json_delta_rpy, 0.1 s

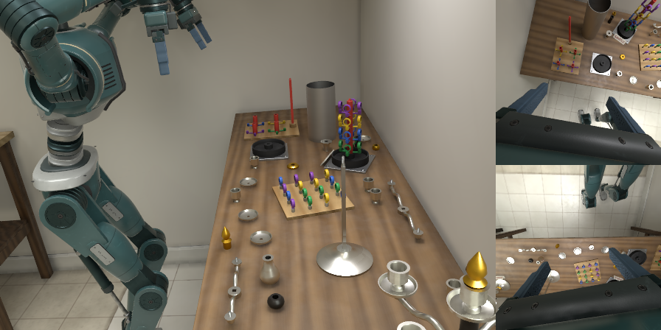R 296 -293 1225, 0 0 -100, 0 100 0, 110. L 437 261 1175, 41 -11 -91, -26 -97 0, 110. Base. Camera 322 -1397 1439, 12 90 -41, 98 -17 -10

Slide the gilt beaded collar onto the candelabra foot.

{"right": {"rotation": {"roll": 0.0, "pitch": 0.0, "yaw": -0.5}}}
